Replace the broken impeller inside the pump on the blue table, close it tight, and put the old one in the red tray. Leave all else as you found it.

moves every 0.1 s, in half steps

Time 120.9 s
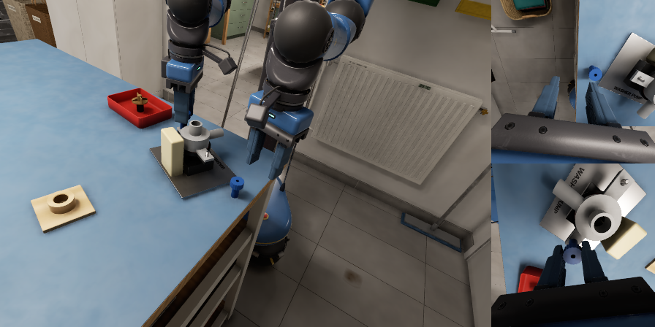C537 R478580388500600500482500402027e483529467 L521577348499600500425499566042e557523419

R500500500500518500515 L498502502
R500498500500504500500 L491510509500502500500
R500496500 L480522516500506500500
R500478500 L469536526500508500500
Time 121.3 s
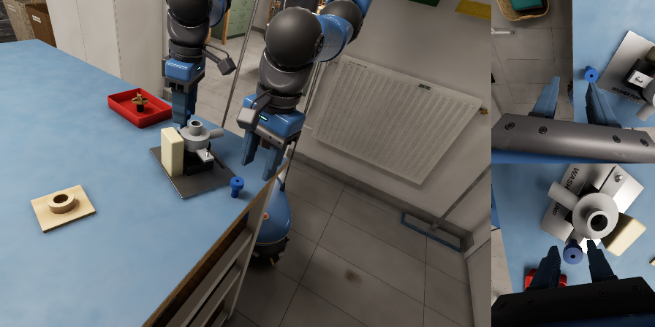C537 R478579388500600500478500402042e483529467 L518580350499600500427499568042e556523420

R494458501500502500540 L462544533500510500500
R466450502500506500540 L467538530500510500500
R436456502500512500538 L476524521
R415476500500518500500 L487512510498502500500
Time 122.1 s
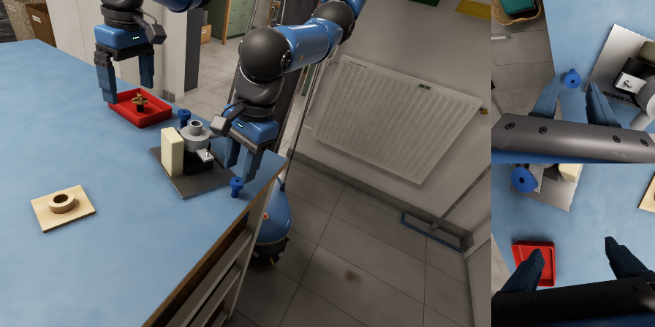C537 R447570387501600500457500410094e471525463 L511588356499600500431500572042e554525424

R450500500500510502500
R476498501500506502500
hold
hold
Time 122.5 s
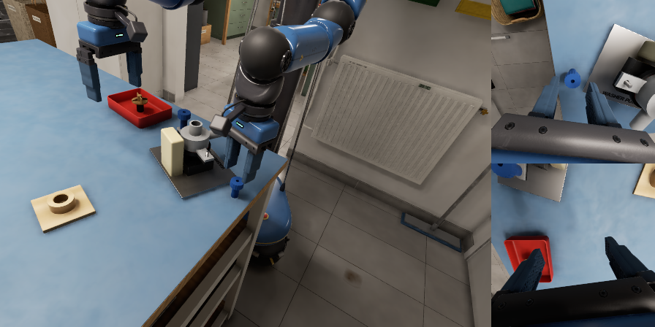C537 R443570387500600500453500412094e468524462 L511588356499600500431500572042e554525424

hold
hold
L500512502
L502526502
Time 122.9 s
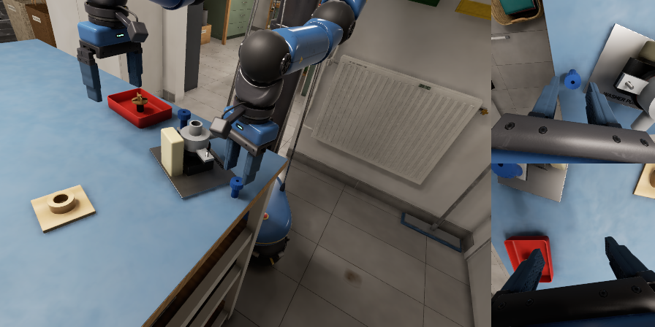C537 R443570387500600500453500412094e468524462 L511590356499600500431500572042e554525424

L502530502
L500526500
R500500500 L500522500
L500518500500500500476
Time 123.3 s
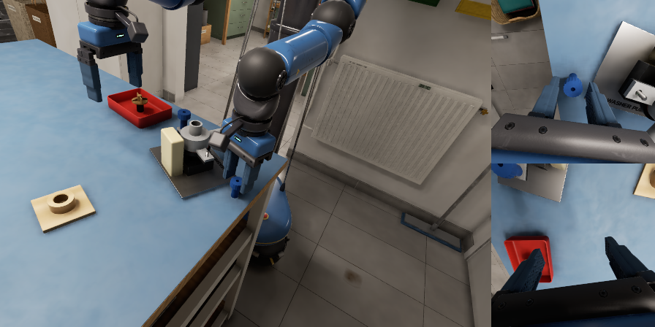C537 R443570387500600500453500412094e468524462 L511595356499600500431500572042e554524423

L500512500
L500504500
hold
L500500500
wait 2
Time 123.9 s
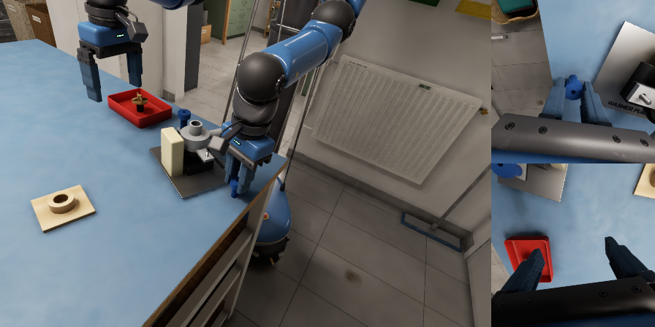C537 R443570387500600500453500412094e468524462 L511597356499600500431500572027e553524423

hold
hold
L498476500
L494450503500502500500
L477428513502506498500
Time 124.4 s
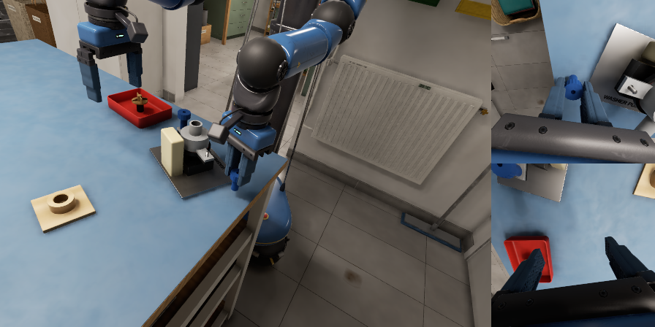C537 R443570387500600500453500412094e468524462 L510589356499600500432500573027e554525423

L457418525502510498500
L441418531500512500500
L436428534500512500500
L445446529500510500500
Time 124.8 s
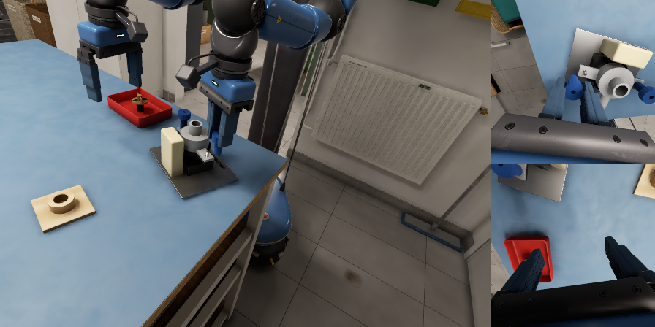C537 R443570388500600500453500412094e468524462 L497573363500600500438500579027e548523425

L464464520502508500500
L483482510
hold
hold
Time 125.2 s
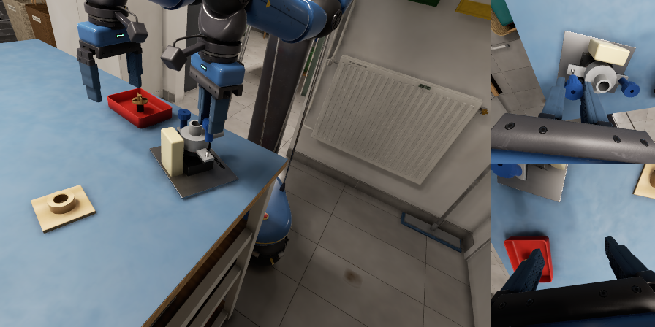C537 R443570387500600500453500412094e468524462 L494569365500600501440500580027e545522425

hold
hold
hold
L500514500
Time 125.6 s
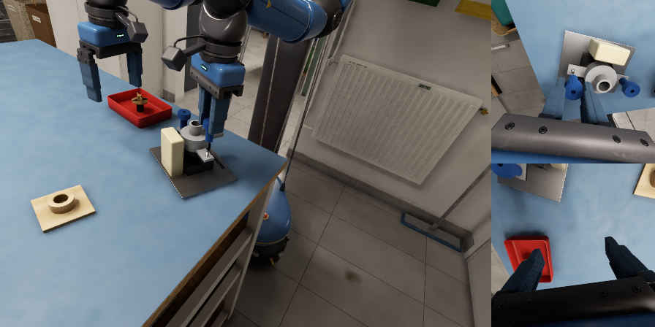C537 R443570387500600500453500412094e468524462 L494570365500600500440500580027e545522425

L500526500
L500526502
L500518502
L500516500
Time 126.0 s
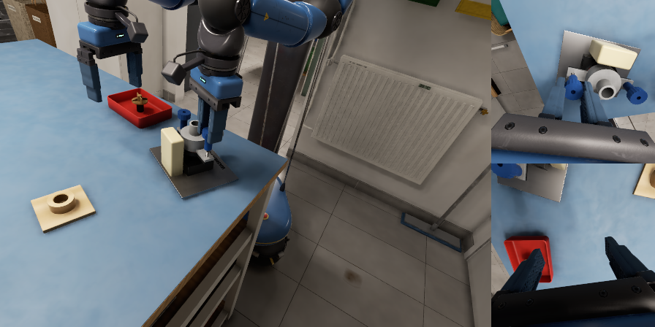C537 R443570387500600500453500412094e468524462 L494575365500600501440500580027e546522426

L500516500498500500500
L500514500
L500514502
L500508500
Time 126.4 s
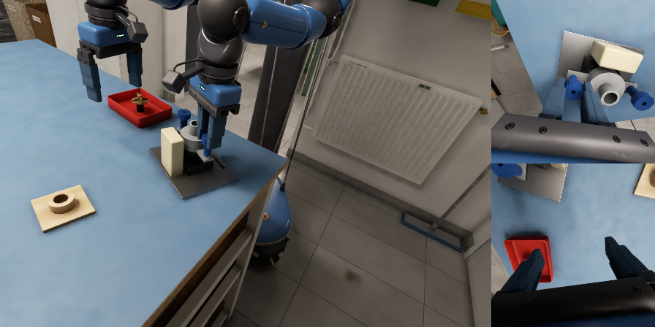C537 R443570387500600500453500412094e468524462 L494578365500600500440500580027e546522426

hold
hold
L500500500500550500500
L500500500500600500500
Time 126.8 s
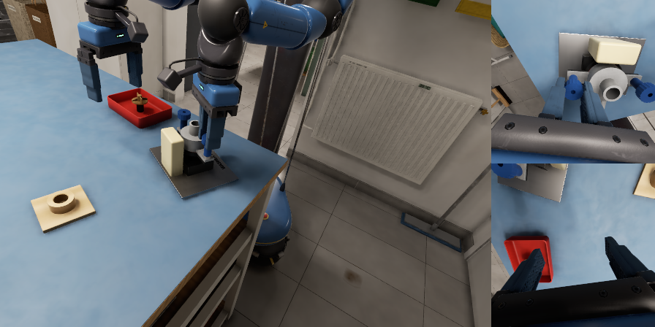C537 R443570387500600500453500412094e468524462 L494578365500600500463500593027e546522426

L500500500500616500500
L500500500500616500500
L500500502500616500500
L500500502500616500500
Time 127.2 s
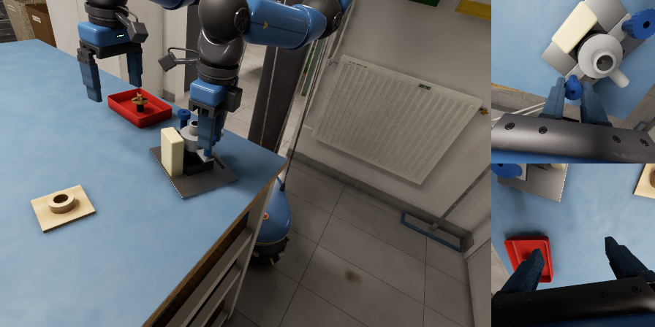C537 R443570387500600500453500412094e468524462 L494578365500600500548500588027e546523426

L500500502500616500500
L500500502500616500500
L500502502500616500500
L500502502500618500500
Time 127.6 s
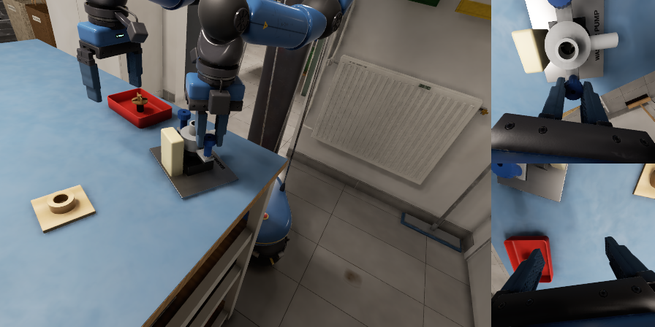C537 R443570387500600500453500412094e468524462 L494578365500600500598500519027e546522426

L500500502500618500500
L500500502500616500500
L500500502500616500500
L500500502500616500500
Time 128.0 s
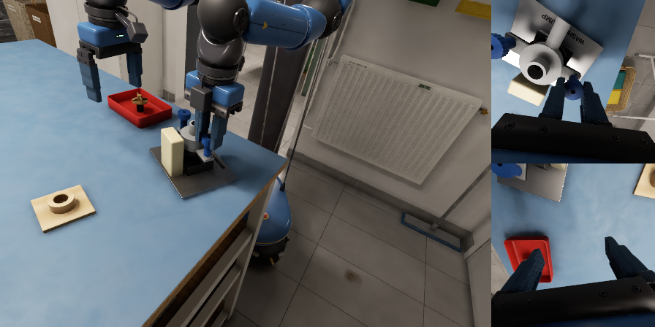C537 R443570387500600500453500412094e468524462 L494579365500600500577500436027e546522426

L500500502500616500500
L500500502500618500500
L500500502500618500500
L502500502500616500500
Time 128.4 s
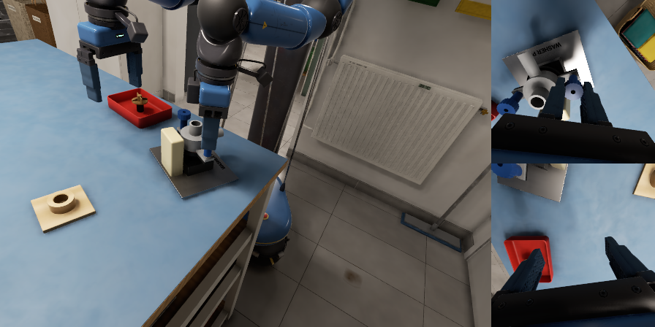C537 R443570387500600500453500412094e468524462 L494579365500600500498500400027e546522426

L502500502500616500500
L502500502500616500500
L502500502500616500500
L500500500500618500500
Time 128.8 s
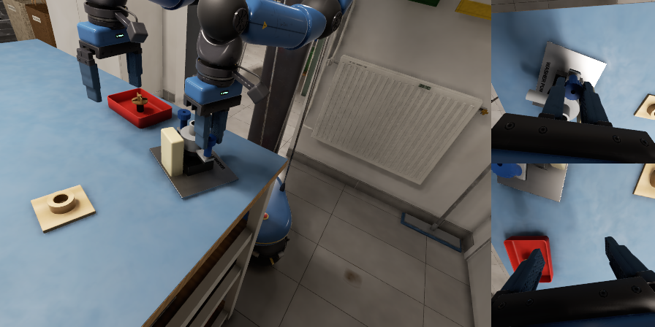C537 R443570387500600500453500412094e468524462 L494579365500600500422500438027e546522426

L500502500500618500500
L500502500500616500500
L500500500500616500500
L500500500500610500510
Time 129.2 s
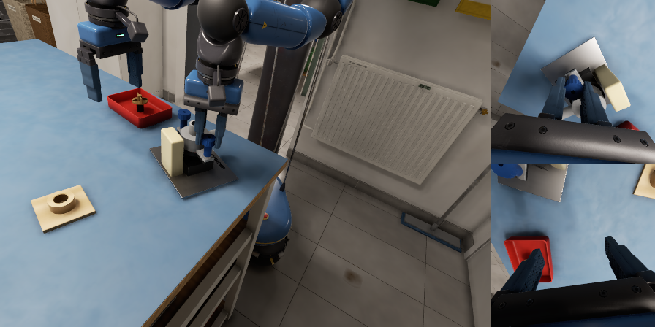C537 R443570387500600500453500412094e468524462 L494579365500600500402500521027e546522426

L500500500500576500500
hold
L500500500500464500500
L500500500500410500500
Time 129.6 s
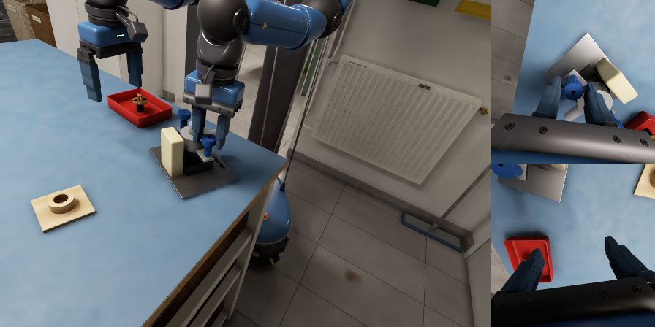C537 R443570387500600500453500412094e468524462 L494579365500600500402500522037e546522426

L500500500500386500500
L500500500500382500500
L500498500500382500500
L500498500500382500500
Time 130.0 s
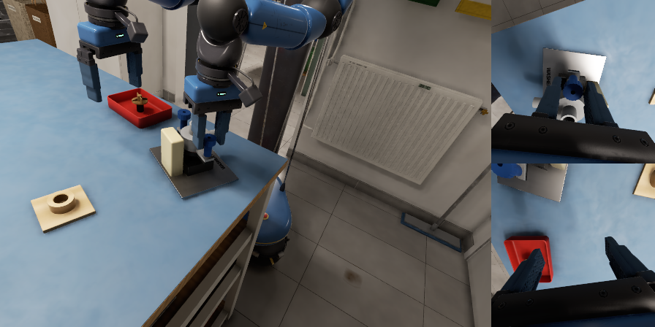C537 R443570387500600500453500412094e468524462 L494579365500600500422500438037e546522426

L500498500500382500500
L500500500500382500500
L500500500500382500500
L500500502500382500500
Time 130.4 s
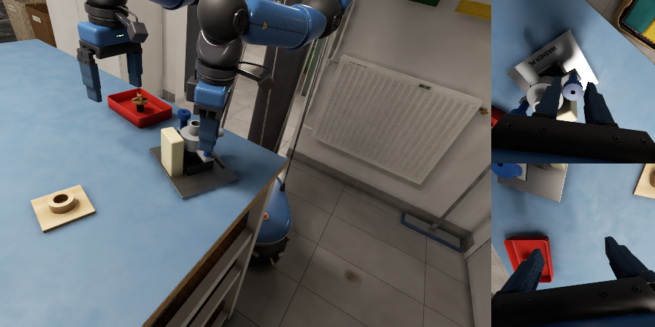C537 R443570387500600500453500412094e468524462 L494579365500600500500500400037e546522426

L502498502500382500500
L502498500500382500500
L500498500500382500500
L500500500500382500500
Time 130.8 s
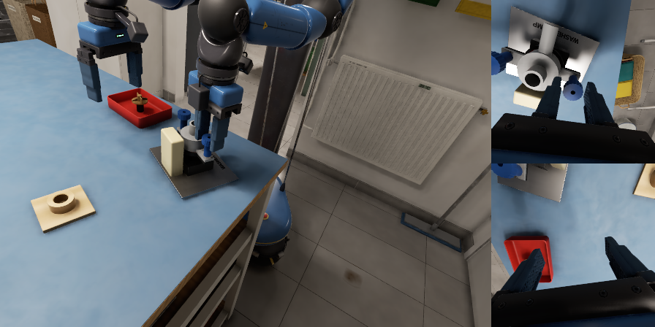C537 R443570387500600500453500412094e468524462 L494579365500600500578500437037e546522426

L500500500500382500500
L500498500500382500500
L500498500500382500500
L500500502500382500500
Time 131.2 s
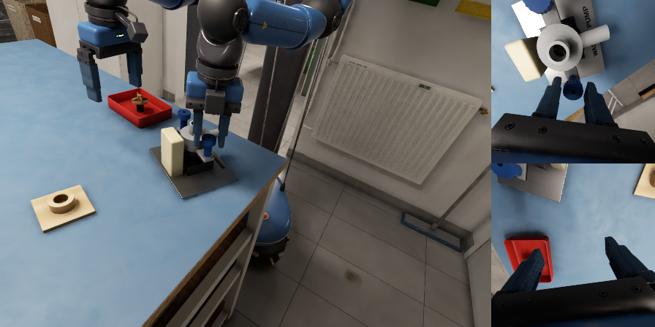C537 R443570387500600500453500412094e468524462 L494579365500600500598500522037e546522426

L500500502500382500500
L500498500500382500500
L500498500500382500500
L500500500500382500500
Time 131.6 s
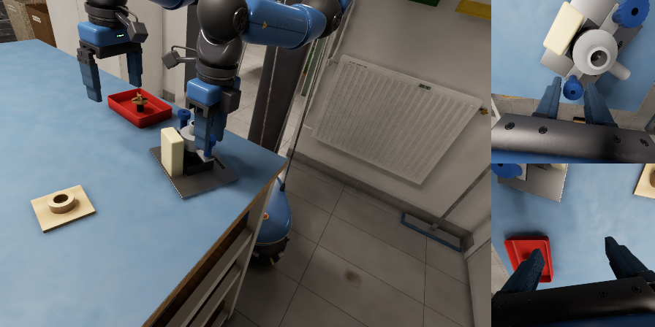C537 R443570387500600500453500412094e468524462 L494579365500600500544500590037e546522426

L500500500500382500500
L500498500500382500482
L500498502500382500500
L500500502498390500500
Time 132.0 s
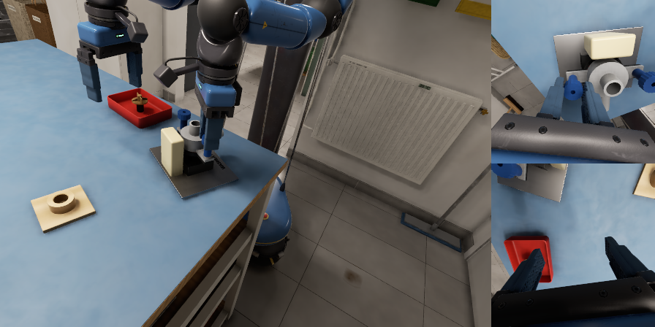C537 R443570387500600500453500412094e468524462 L494578365500600500457500591027e546522426

L500500500498432500500
L500500502500476500500
hold
hold
L500500502500500500490
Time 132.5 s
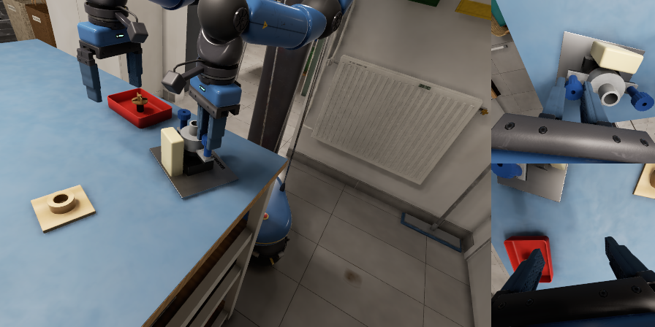C537 R443570387500600500453500412094e468524462 L494578365500600500440500580026e546522426

hold
hold
L500500502500550500500
L500500502500600500500
L500500502500616500500
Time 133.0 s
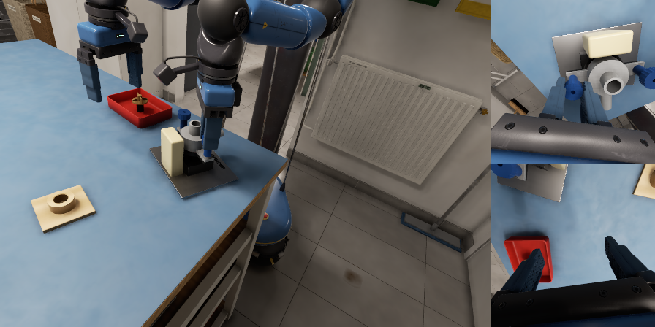C537 R443570387500600500453500412094e468524462 L494578365500600500484500599026e546522426

L500500500500616500500
L500500500500616500500
L500500500500616500500
L500500500500616500500
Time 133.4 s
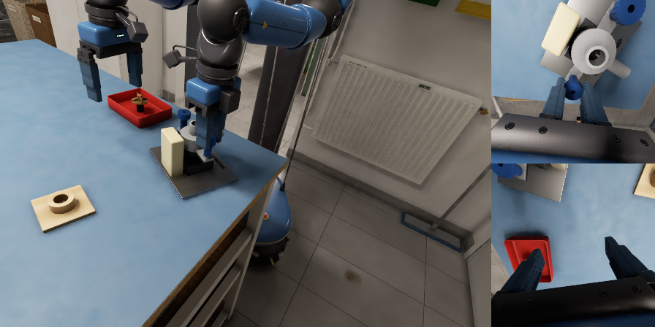C537 R443570387500600500453500412094e468524462 L494578365500600500566500575026e546522426

L500500500500618500500
L500500500500618500500
L500500500500616500500
L500500500500616500500
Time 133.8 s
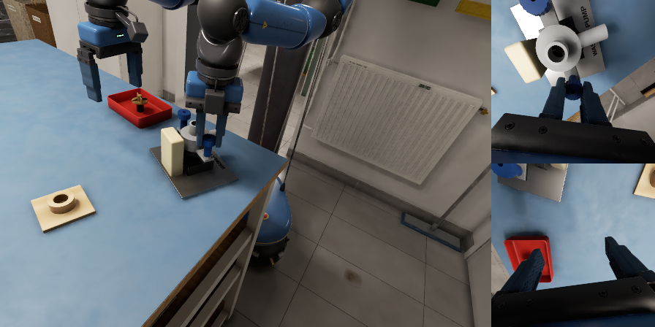C537 R443570387500600500453500412094e468524462 L494578365500600500600500497026e546522426

L500500500500616500500
L500500500500616500500
L500500500500618500500
L500500500500618500500
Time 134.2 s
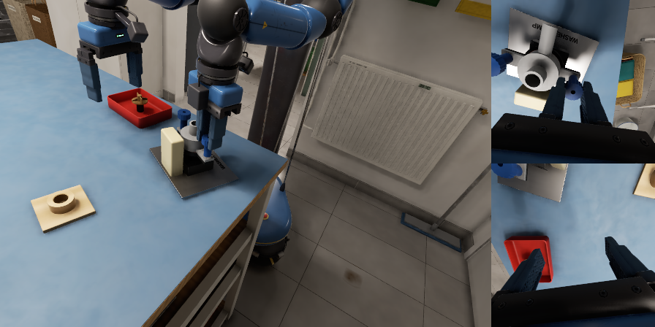C537 R443570387500600500453500412094e468524462 L494579365500600500560500420026e546522426

L500500500500618500500
L500500500500616500500
L500500500500616500500
L500500500500616500500
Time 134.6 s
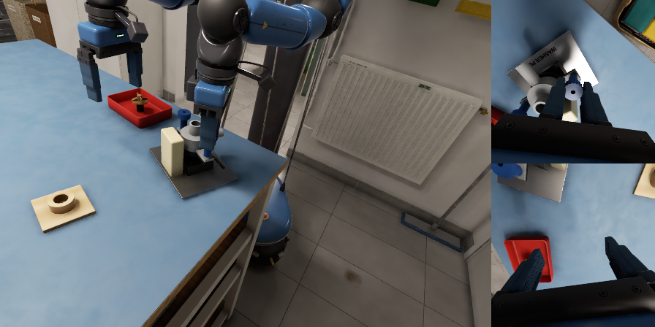C537 R443570387500600500453500412094e468524462 L494579365500600500477500403026e546522426

L500500500500616500500
L500500502500616500500
L500500502500616500500
L500500502500618500500
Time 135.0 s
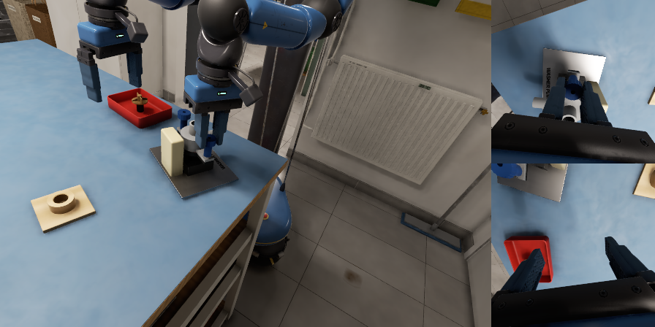C537 R443570387500600500453500412094e468524462 L494579365500600500410500456026e546522426

L500500502500618500500
L500500502500616500500
L500500502500610500510
L500500502500576500500
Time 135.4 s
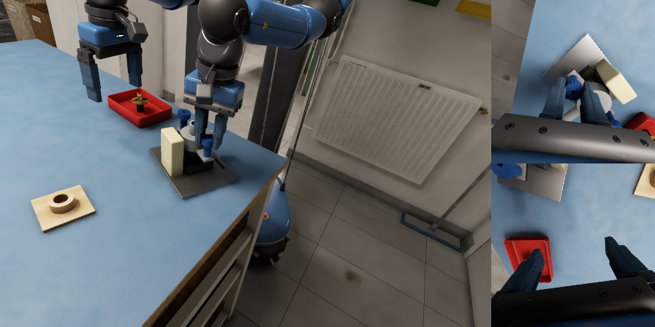C537 R443570387500600500453500412094e468524462 L494579365500600500407500537026e546522426

hold
L500500502500464500500
L500500500500408500500
L500498500500386500500
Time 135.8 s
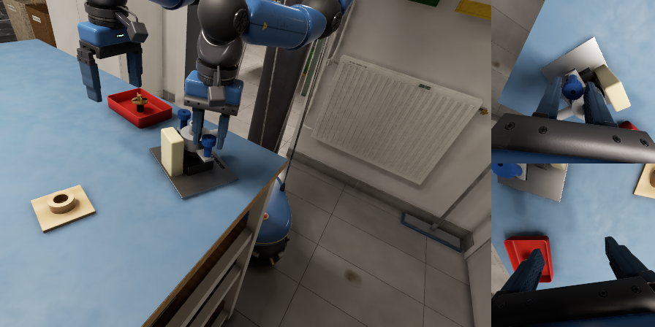C537 R443570387500600500453500412094e468524462 L494579365500600500400500500036e546522426

L500498500500384500500
L500500500500382500500
L500500500500382500500
L500498500500382500500
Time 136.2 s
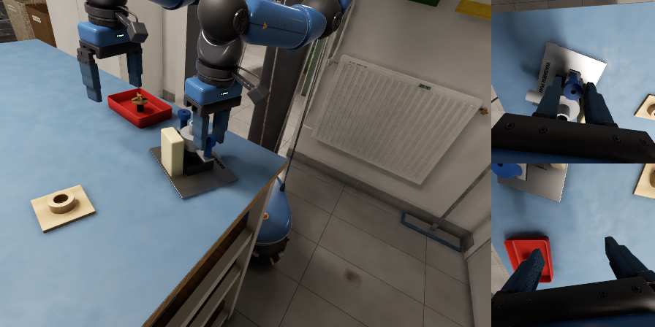C537 R443570387500600500453500412094e468524462 L494579365500600500437500422036e546522426

L500498500500382500500
L500500500500382500500
L500500500500382500500
L500498500500382500500
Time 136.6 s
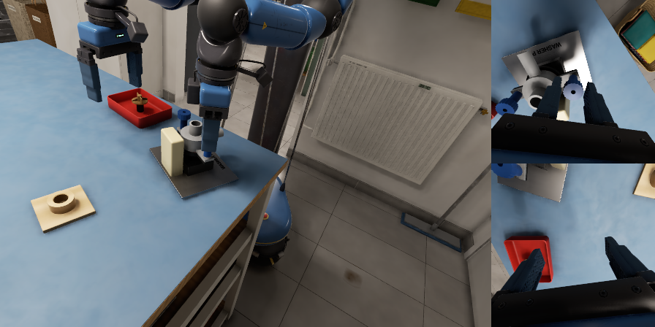C537 R443570387500600500453500412094e468524462 L494579365500600500522500402036e546522426

L500498500500382500500
L500500502500382500500
L502500502500382500500
L502500500500382500500
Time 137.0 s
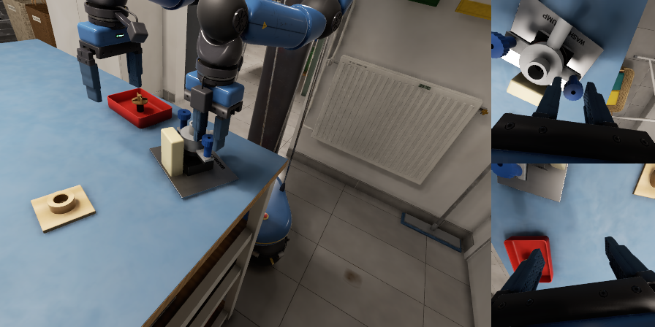C537 R443570387500600500453500412094e468524462 L494579365500600500590500457036e546522426

L500500500500382502500
L500498500500382502500
L500498500500382500500
L500500500500382500500
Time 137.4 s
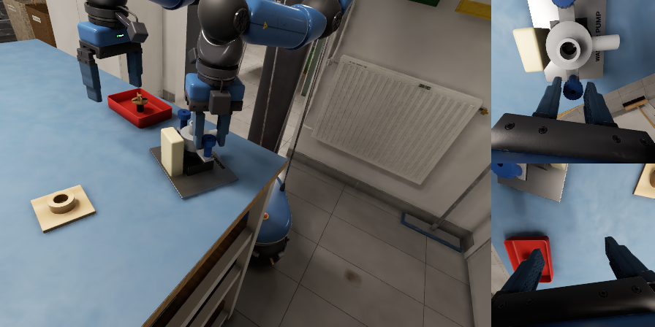C537 R443570387500600500453500412094e468524462 L494579365500600500590500543036e546522426

L500500502500382500500
L500500502500382500500
L500498500500382500500
L500498500500382500500
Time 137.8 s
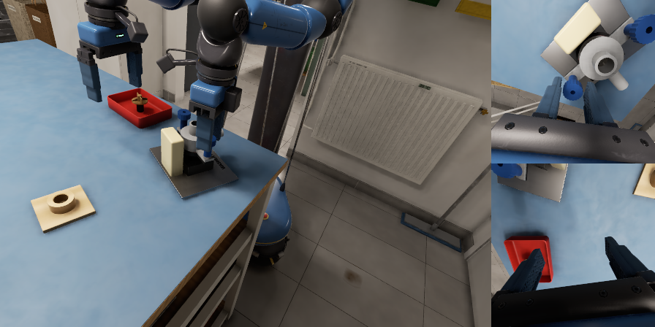C537 R443570387500600500453500412094e468524462 L494579365500600500522500598036e546522426

L500500500500382500482
L500500500500382500500
L500498500500390500500
L500500500500432500500
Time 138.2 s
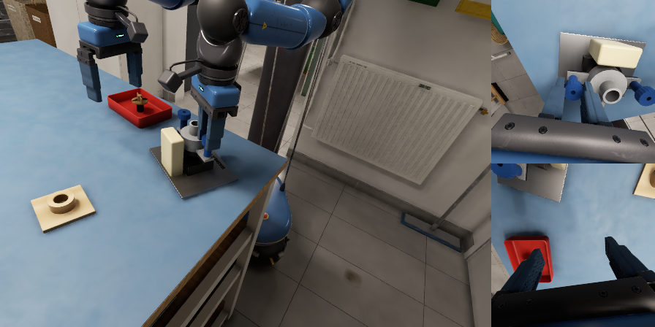C537 R443570387500600500453500412094e468524462 L494579365500600500444500583027e546522426

hold
hold
L500500502500500500500
hold
hold
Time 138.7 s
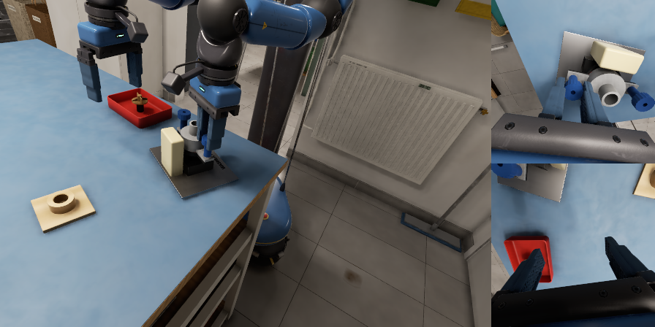C537 R443570387500600500453500412094e468524462 L494579365500600500440500580027e546522426

hold
L500500502500550500500
L500500502500598500500
L500500500500614500500
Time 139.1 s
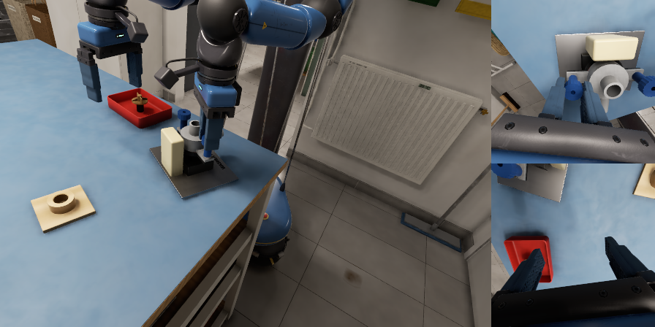C537 R443570387500600500453500412094e468524462 L494579365500600500473500596027e546522426

L500500500500616500500
L500500500500618500500
L500500500500616500500
L500500500500616500500
